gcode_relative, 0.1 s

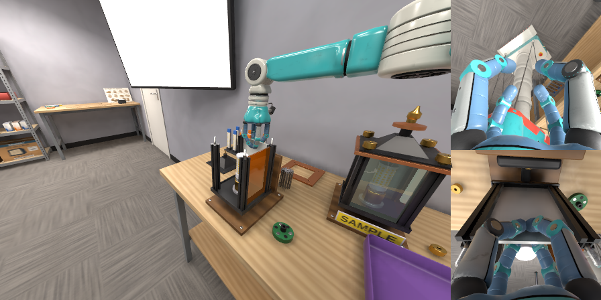R 583 -247 978, -5 3 -100, -96 28 5, 3, tips 0 -8 122, 8 0 122, 0 9 122, -7 0 122. L 271 331 1183, -1 2 -100, 98 17 0, 35, tips 0 24 123, 24 0 123, 0 -25 123, -24 0 123. Base. Head -16 24. Camera 165 -25 1167, 88 -25 -41, -28 -96 0

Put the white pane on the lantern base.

T1 G91 G1 X0.0 Y0.0 Z0.0 A0.0 B0.0 C0.0 S0.0
T1 M100 (thumb) -0.5 -10.0 6.5
T1 M100 (index) 18.0 0.0 17.0
T1 M100 (middle) -1.0 16.5 14.0
T1 M100 (ring) -16.5 0.0 14.5
T2 G91 G1 X0.0 Y0.0 Z0.0 A0.0 B0.0 C0.0 S35.4
